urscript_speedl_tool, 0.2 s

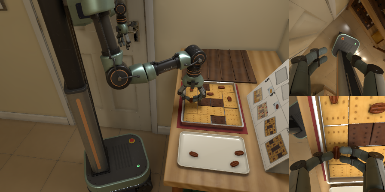R 176 690 816, 1 100 0, 98 0 -18, 12, tips 0 -16 129, 12 14 130, -12 13 131. L -161 632 1307, 0 100 0, 55 0 -83, 45, tips 0 32 145, 12 -30 146, -12 -30 146. Base. Camera 728, -4 62 78, 100 6 0

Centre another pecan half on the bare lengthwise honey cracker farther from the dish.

speedl(in_tool([-0.005, 0.001, 0.003, 0.00, 0.00, 0.00]), a=5) # right
rq_move(238) # right
set_thumb([0.000, 0.000, 0.000]) # right
set_index([0.000, 0.000, 0.000]) # right
set_middle([0.000, 0.000, 0.000]) # right
speedl(in_tool([0.000, 0.000, 0.000, 0.00, 0.00, 0.00]), a=5) # left
rq_move(162) # left
set_thumb([0.000, 0.000, 0.000]) # left
set_index([0.000, 0.000, 0.000]) # left
set_middle([0.000, 0.000, 0.000]) # left
set_base([0.000, 0.000, 0.00])
